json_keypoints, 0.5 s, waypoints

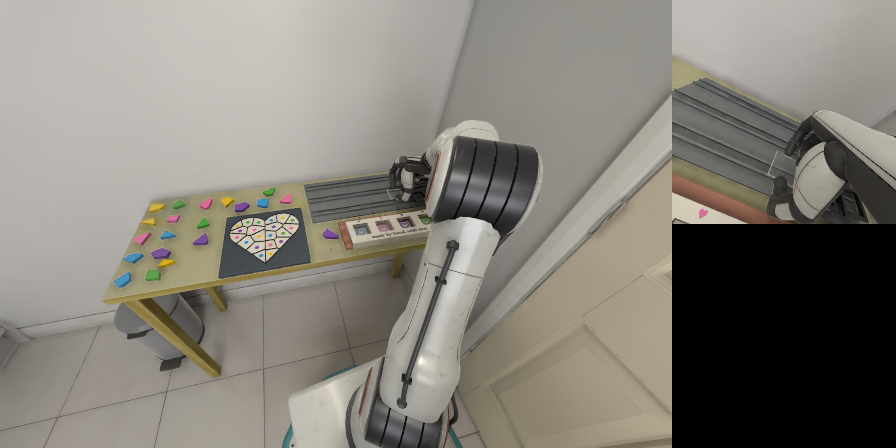R 629 -326 46, 5 16 -99, 98 -20 2, 24, tips 24 35 155, 24 99 156, 9 63 97, -14 58 86, -30 57 78. Base. Camera 19 126 603, 68 -25 -69, -34 -94 0
{"arm": {"points": [622.8, -345.8, 164.5, 607.7, -321.7, 45.8, 651.0, -330.5, 46.7], "thumb": [23.6, 35.2, 154.8], "index": [23.8, 98.8, 156.3], "middle": [9.1, 62.7, 97.1], "ring": [-13.6, 58.0, 86.2], "little": [-30.0, 57.1, 77.9]}, "base": [0.0, 0.0, 0.000]}

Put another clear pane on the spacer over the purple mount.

{"arm": {"points": [521.7, -323.0, 161.9, 510.7, -300.1, 43.7, 539.5, -304.3, 43.8], "thumb": [23.6, 38.1, 153.9], "index": [24.4, 95.8, 155.0], "middle": [9.2, 62.7, 97.1], "ring": [-13.9, 58.5, 86.6], "little": [-29.4, 57.1, 77.8]}}
